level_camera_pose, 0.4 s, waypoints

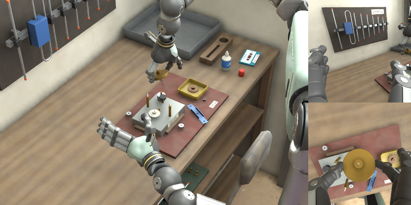R 7 1098 1428, -11 98 17, 70 -4 71, 59, tips 0 -41 145, 23 81 144, 0 36 146, -23 80 144. L -97 1025 1099, -51 -14 85, 81 24 53, 126, tips 0 76 145, 23 -74 147, 0 -74 147, -23 -74 147. Base. Camera 1249, -1 65 76, 100 1 0
R502774607489598517570496571059t500500500i500500500m500500500r500500500 L476756525449486585581524553126t500500500i500500500m500500500r500500500 B500500500

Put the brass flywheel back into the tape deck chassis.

R501777592469587538576498566045t500524495i500497502m500466490r500498501
